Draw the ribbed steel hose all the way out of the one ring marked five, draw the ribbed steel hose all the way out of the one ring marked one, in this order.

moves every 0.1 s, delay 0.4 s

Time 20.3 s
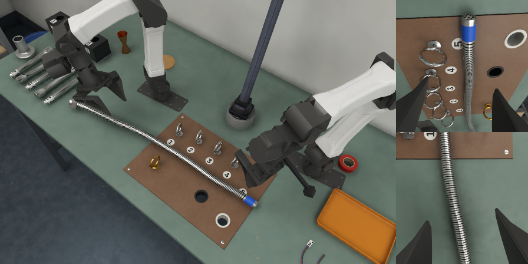C556 R440693401531591472452490413075 L544693340462591516430483430075

done
